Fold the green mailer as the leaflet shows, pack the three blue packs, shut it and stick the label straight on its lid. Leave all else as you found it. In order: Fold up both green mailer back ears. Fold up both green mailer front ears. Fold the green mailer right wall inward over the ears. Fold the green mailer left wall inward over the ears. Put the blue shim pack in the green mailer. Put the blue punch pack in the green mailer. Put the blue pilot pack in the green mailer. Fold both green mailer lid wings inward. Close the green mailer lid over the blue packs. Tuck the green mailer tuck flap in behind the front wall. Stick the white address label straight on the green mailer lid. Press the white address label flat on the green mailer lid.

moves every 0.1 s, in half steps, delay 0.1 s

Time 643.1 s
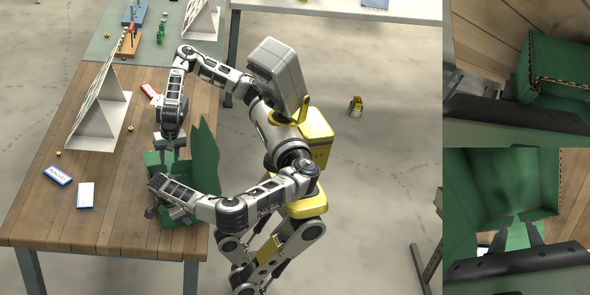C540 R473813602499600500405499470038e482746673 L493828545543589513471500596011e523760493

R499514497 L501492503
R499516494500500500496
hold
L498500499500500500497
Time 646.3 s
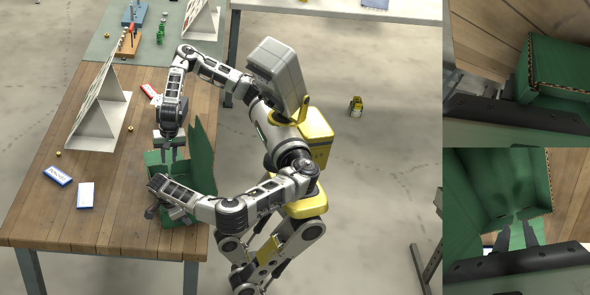C540 R471808604500600500400500493021e483744674 L494828545544589513471500596009e523760493

R455486581500578500493
R450502592500578500500e533504566
R452508591500580500495 Le499498502
R464522589500582500500
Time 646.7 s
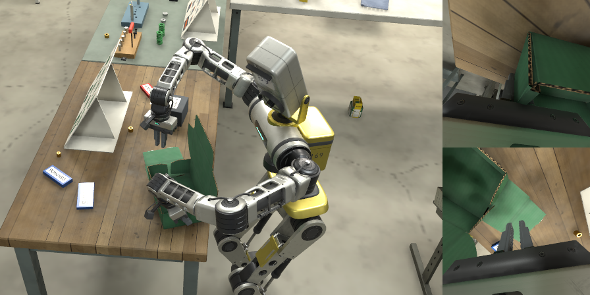C540 R460807624500600500418500557008e490745688 L494828545544589514470500595009e523760493

R477542586500582500492
R492562579500580500500
R502570569502574501500
R506568548502554501500
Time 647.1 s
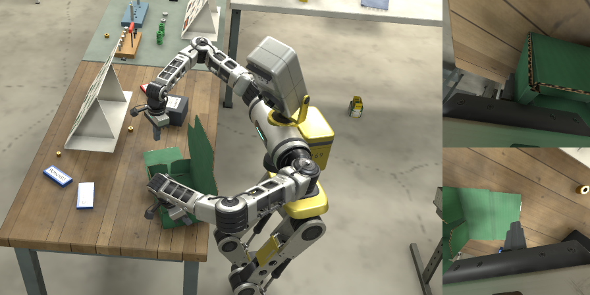C540 R459818639500600500456500590000e497752699 L494828545544589514470500595009e523760493

R505562528500532500500
R501554513500514500500
R499546504
R501526498
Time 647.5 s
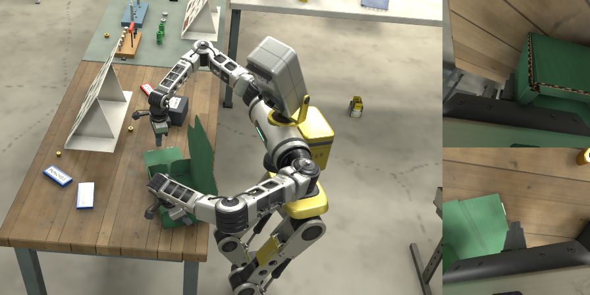C540 R459830643500600500470500595000e498756701 L494828545544589514470500595009e523760493

R501510498
hold
hold
R504500491e494490491
R507498483
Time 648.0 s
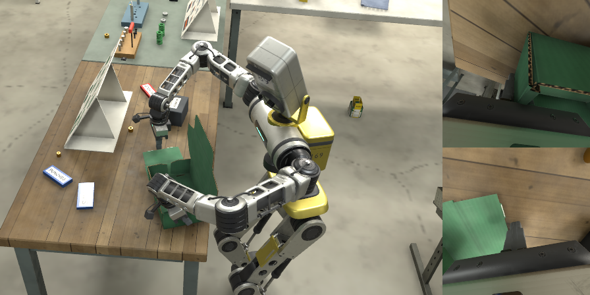C540 R460831642500600500469500595000e497756700 L494828545544589514470500595009e523760493

R506490485500502500500
R502482494
R502468494
R502456489
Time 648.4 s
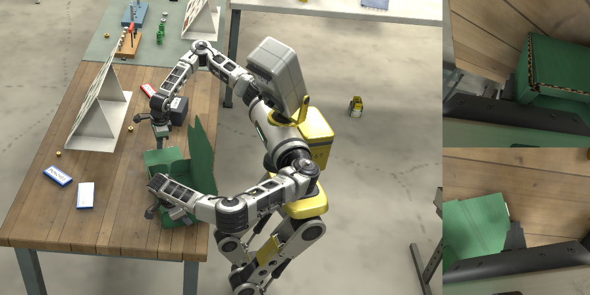C540 R460828640500600500470500596000e497754700 L494828545544589513470500596009e523760493

R505450486
R505448482
R507454478
R506462477497498498500
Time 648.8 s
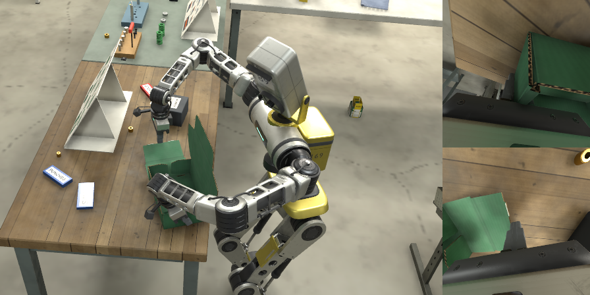C540 R461818638499600500470499596000e497751699 L494828545544589513471500596009e523760493

R508480474481498492500
R507496476468500490500
R498516506482500495500
R487530537506500502500
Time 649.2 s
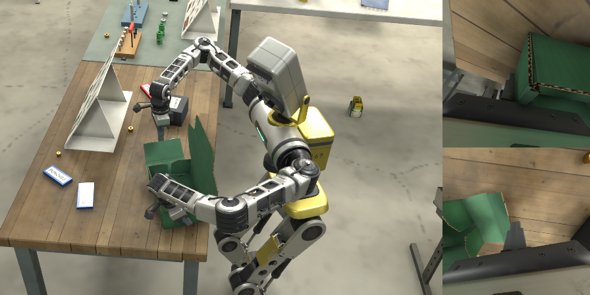C540 R462815634504599487470513595000e499753702 L494828545544589513471500596009e523760493

R484548545518500505500
R487560537520500506500e493504495
R494558520514500505500
R499546504
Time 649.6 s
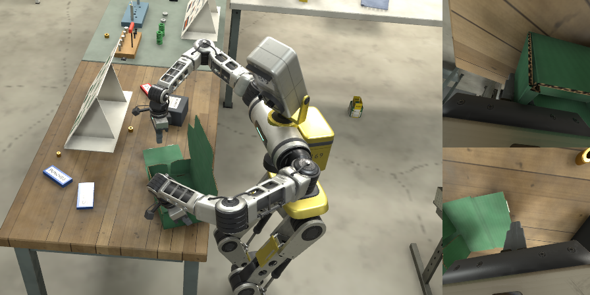C540 R460825642500600499470501595000e498755701 L494828545544589514470500595009e523760493

R503526492
R506504485
R505478482
R506460485498500499500
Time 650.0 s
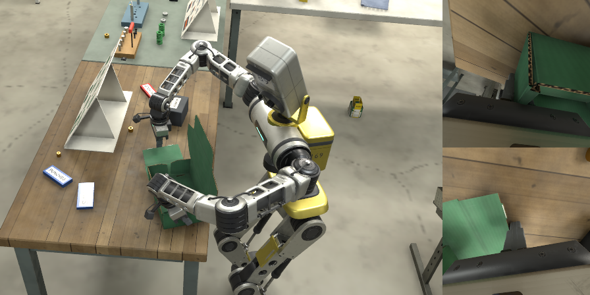C540 R461829640500600500470500595000e497755700 L494828545544589514470500595009e523760493

R507442476488500497500
R511434466477500491500
R513432460463500487500
R513438456451500483520
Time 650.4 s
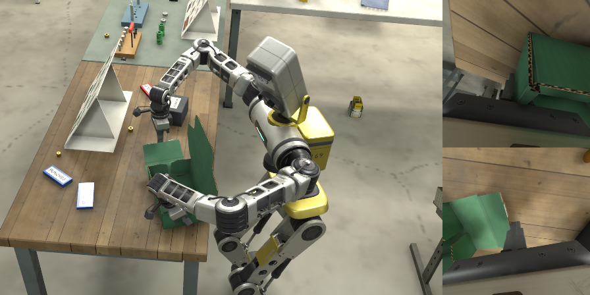C540 R463815634505599485471516594000e499753702 L494828545544589513470500596009e523760493

R514454454444500483500
R514470454442500482540
R517488446443498481530e514520515
R520502439445498482538
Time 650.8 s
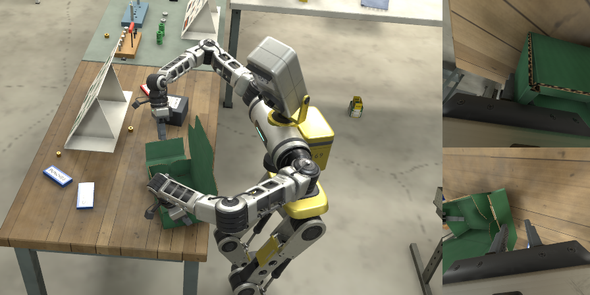C540 R465808625515586451474552582050e504758707 L494828545544589513471500596009e523760493

R521510434451500483500
R521514437459502486507
R518514445472500491500
R515512457486500495500
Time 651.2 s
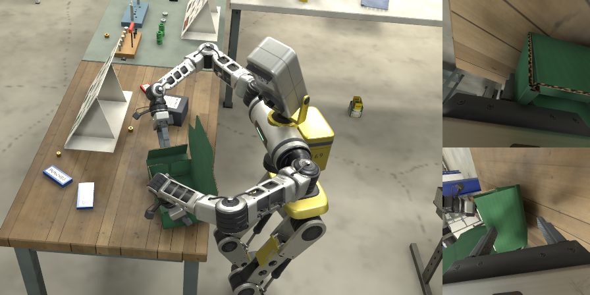C540 R469810612523562425482578559085e502763706 L494828545544589513471500596009e523760493

R510506475
hold
R501502498
hold
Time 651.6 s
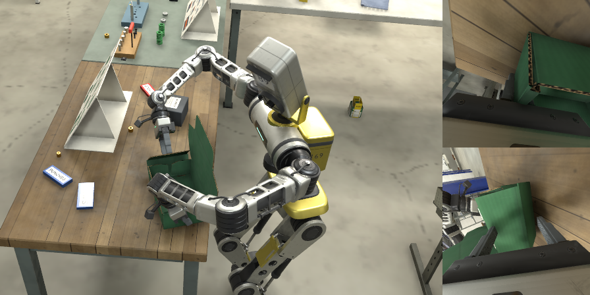C540 R471811607524559423483581556085e501764705 L494828545544589513471500596009e523760493

hold
hold
R506506480518498505476
R513508460535498512500
R515502452545500516500
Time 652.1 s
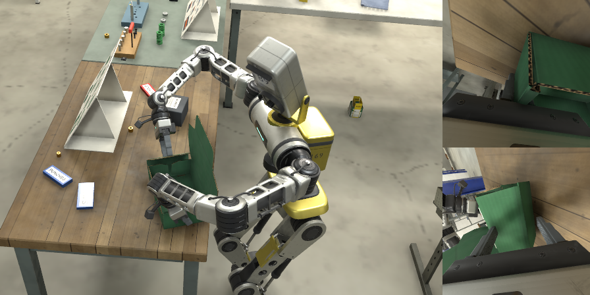C540 R472812603522569431479573566061e497760701 L494828545544589513471500596009e523760493

R514500459545500516500
R510504468546500514500e457432427
R507512476544500513500e462436421
R506518487543500508500e469444418
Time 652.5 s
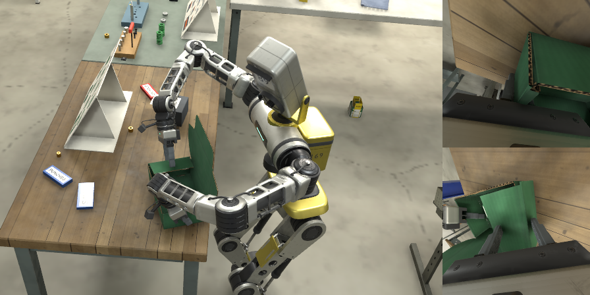C540 R475812596514589457473545585061e488747686 L494828545544589513471500596009e523760493

R505524496544498499497e470464416
R506526502544496489500e471480418
R508526503541496482497
R508528506540496477500
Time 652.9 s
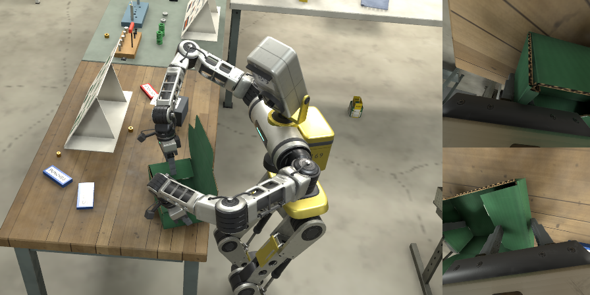C540 R476818596522597491473515595055e482742669 L494828545544589513471500596009e523760493

R508532506538494473496
R507538507531492468500
R508542510525494466494
R503528514516496477500
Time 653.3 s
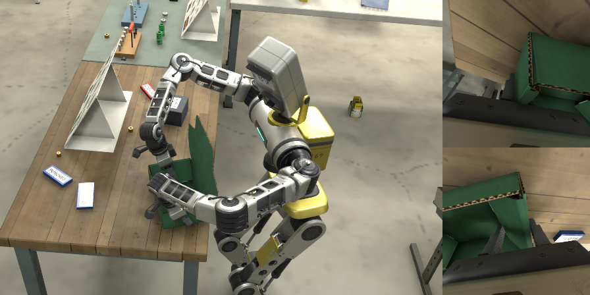C540 R477824597542590511471501596046e478748654 L494828545543589513471500596009e523760493

R498514518506498492484
R493504522
R494502520500500500490
R493502517502500501477
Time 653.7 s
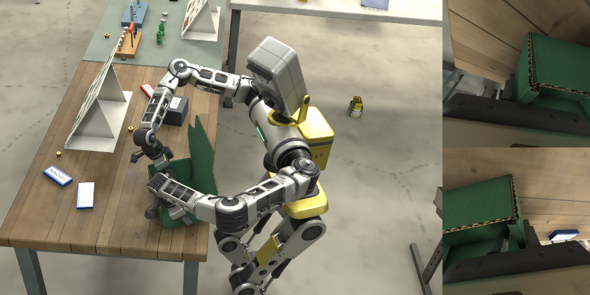C540 R477825601545588513470501595019e477750655 L494828546543589513470500595009e523760493

hold
hold
R500508500
R500516500500500500497
R500526500
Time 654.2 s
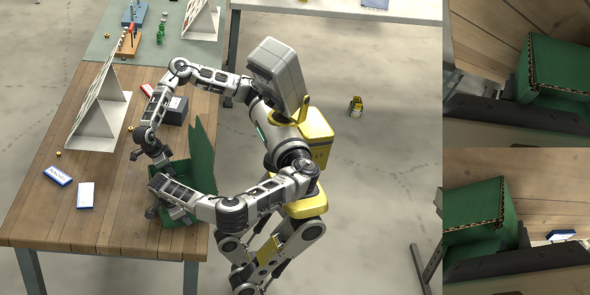C540 R476825602545588514470500595009e477750656 L494828545543589513470500596009e523760493

R500538500
R499546502501500498505
R500542500
R501532503
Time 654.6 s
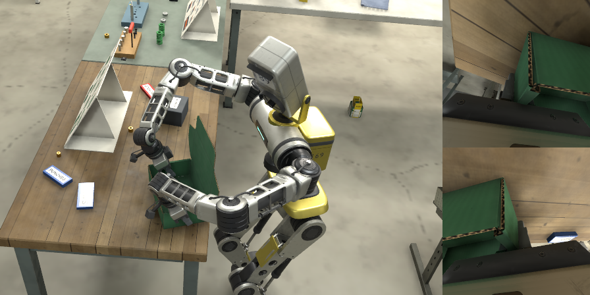C540 R476828602544589514470500595010e477751655 L494828545542590513470500596009e523760493

R501516503
R501504503
R502500501
hold
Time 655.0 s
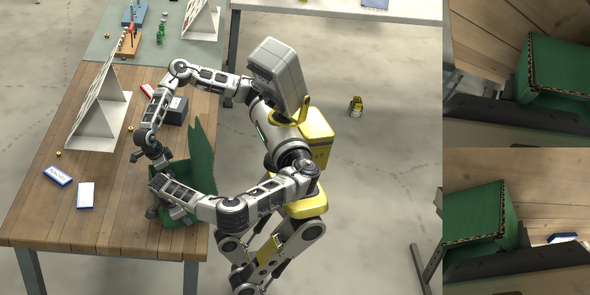C540 R476828602544588514470500595009e477751655 L494828545543589513470500595009e523760493

R502502501500500500500
hold
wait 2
R480496501500500500500 L475496498
R458492498500502500500 L448490494502502497500
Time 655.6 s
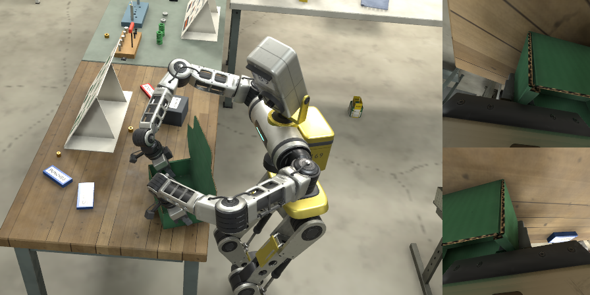C540 R476827602545588514470500596009e477751655 L493828545544589513471500596009e522760494

R445494496500504500500 L435492492501504498500
R445498496501504503500 L435498492501504498500
R446500494501504503500 L435500492500504500500
R444502493499504502500 L435500492500502500500
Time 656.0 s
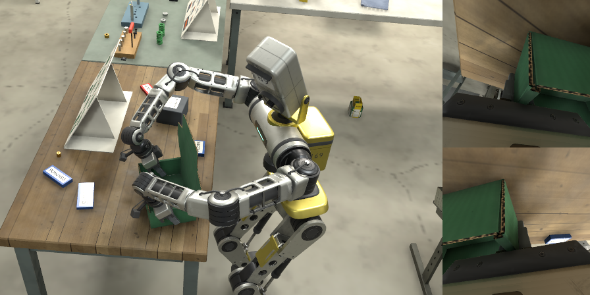C540 R465826601546588513474500597009e476754650 L480827544545588512475500597009e515762504

R446508494499504502500 L438506492500502500500
R450510495501504503521 L442512492500502500521
R468510497 L465510495
hold
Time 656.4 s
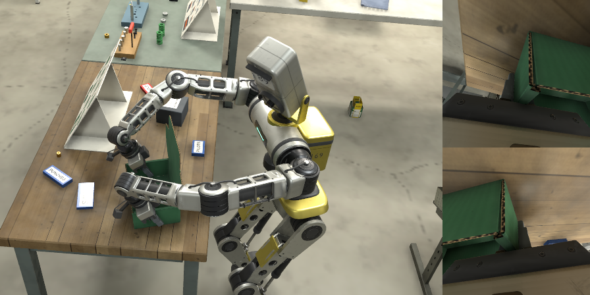C540 R454827600546588511477500597030e476758644 L467827543545588510477500597030e509765515

R497504501499500502500
R499496502499500502500 L500500500500500500500
R496464499497500512500 L498466499498500511500
R494426498493500524500e511426541 L495428497494500523500
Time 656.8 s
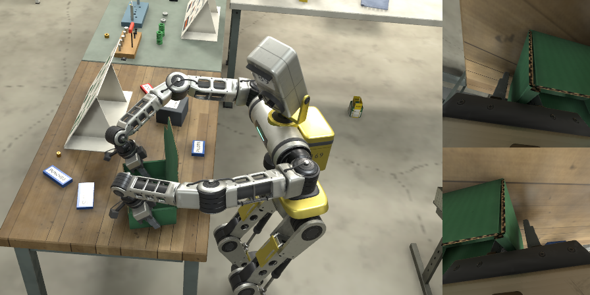C540 R453827600545589511477500597030e476756646 L467827543544589510477500597030e510763513

R491404503492500533500 L494404491493500532500
R485408514492502533500 L494410481492500533500
R470434540493502532500 L491434453493500532500
R458460566493502532500 L491458421493502532500e556460436
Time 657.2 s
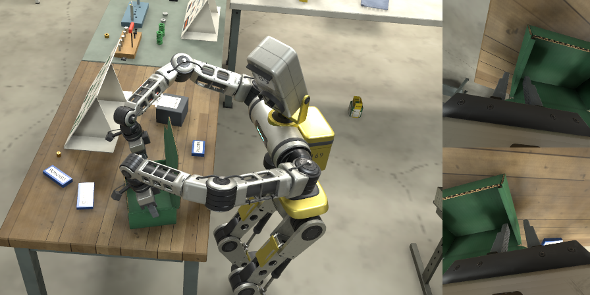C540 R450808602523597505478500597030e481740658 L465808539523597505478500597030e518749502

R450474580493500532500 L490474404493502532500e559472434
R453478579492500529500 L491480409492500529500
R471488550496500517500 L495488443495500518500
R490498518498500506500 L499496480
